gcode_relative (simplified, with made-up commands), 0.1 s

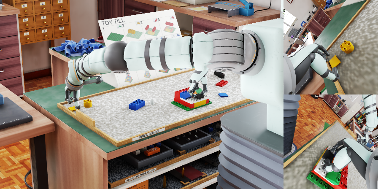R 427 -22 49, -9 0 -100, -3 100 0, 17, tips 14 18 91, 14 58 92, 5 38 53. L 667 383 20, -1 0 -100, -100 6 1, 29, tips 12 -11 91, 13 -68 91, 5 -36 62. Camera -785 1135 723, 75 -55 -37, -59 -81 1

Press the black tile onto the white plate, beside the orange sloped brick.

T1 G91 G1 X1.8 Y-0.4 Z-0.2 A-0.2 B0.8 C0.2 S1.3
T2 G91 G1 X0.0 Y0.0 Z0.0 A0.0 B0.0 C0.0 S28.9
